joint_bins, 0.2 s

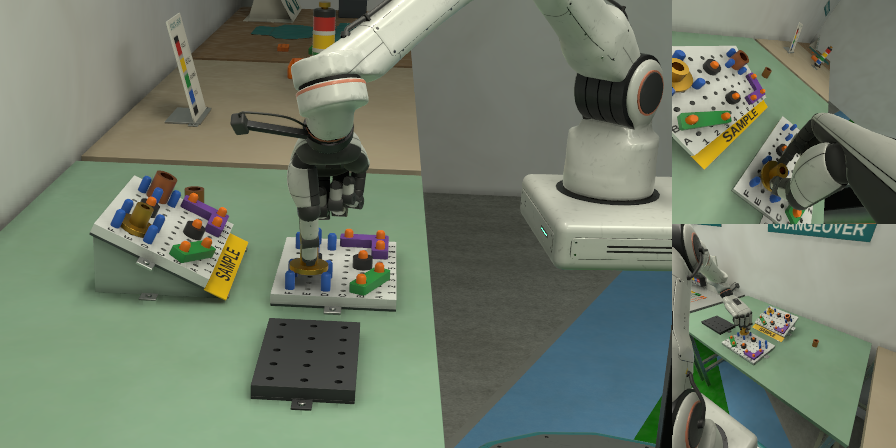R joints -42 43 74 -61 109 104, 565 301 74, -1 0 -100, -1 -100 0, 8, tips 23 46 176, 23 86 178, 9 64 89, -14 61 79, -31 60 72. Torso joints 470. Camera 595 1799 591, -4 -95 -31, -100 3 3

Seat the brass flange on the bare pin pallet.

128 129 128 129 126 129 0 128 128 128 128 128 128 128 128 128 128 128 128 128 128 128 128
